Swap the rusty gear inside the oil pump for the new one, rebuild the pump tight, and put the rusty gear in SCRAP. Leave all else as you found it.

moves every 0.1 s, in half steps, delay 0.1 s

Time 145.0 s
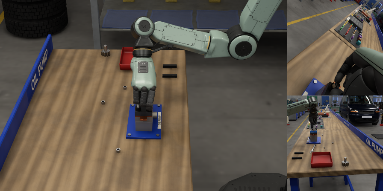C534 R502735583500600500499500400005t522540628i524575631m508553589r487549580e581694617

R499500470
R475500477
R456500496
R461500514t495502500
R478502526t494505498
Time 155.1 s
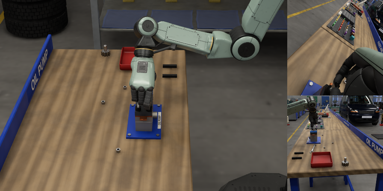C534 R499734582500600500486500401000t522543628i525569630m508554576r486551568e582694616

R500498500t502509497i501492496
R500490500t501506497i501494497
R501478496t501505498i501495498
R498470482t501504498i501496498
R498468462500498500500t501503499
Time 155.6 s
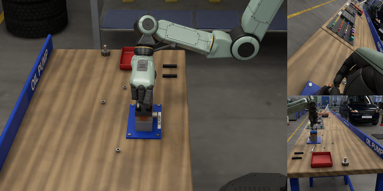C534 R499731581500600500486500401000t522542628i524569631m508554576r486551568e581694616

R497480436500496500500i501497498
R493494414500494500500t500503499m500500501r500500501
R494502402500494500500t500502499i500497499m500500502r500499502
R495504400500494500500i500497499m500499503
R494508402500494500500r500499502
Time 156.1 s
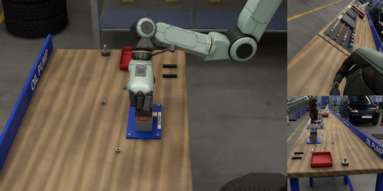C534 R498727560500600501491501400001t522542628i524570631m508554578r486551569e576691607

R495514408497494500500i500498499m500499502r500500502
R496540430497496500500m500500502r500500502
R497568456
R498588482t501502500
R500594497m500500501r500499501
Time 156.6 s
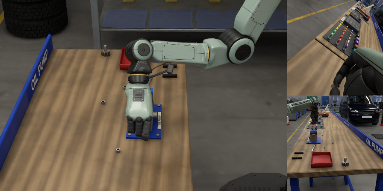C534 R497739541501600501495501400001t522541628i524570631m508553581r486550572e573689601

R500590503
R500578503
R500556503
R500538503
R500526503
